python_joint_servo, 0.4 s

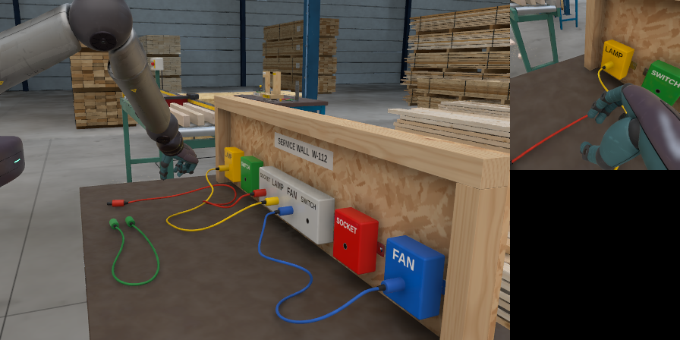R joints 9 70 54 101 3 1 -35, 428 401 109, -35 41 -84, 66 75 9, 35, tips 15 22 124, 24 72 125, 6 72 125, -10 40 66, -22 39 60. Torso joints 765. Base. Camera 602 -849 412, 5 97 -23, 100 -5 0
arm.servo_j([0.154, 1.221, 0.936, 1.764, 0.045, 0.023, -0.602])
arm.gripper.move(0.035)
arm.move_thumb(0.015, 0.022, 0.124)
arm.move_index(0.024, 0.072, 0.125)
arm.move_middle(0.006, 0.072, 0.125)
arm.move_ring(-0.010, 0.040, 0.066)
arm.move_little(-0.022, 0.039, 0.060)
torso.move(0.765)
base.move(0.000, 0.000, 0.000)

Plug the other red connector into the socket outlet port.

arm.servo_j([0.103, 1.325, 0.985, 1.612, -0.079, 0.341, -0.747])
arm.move_thumb(0.014, 0.021, 0.124)
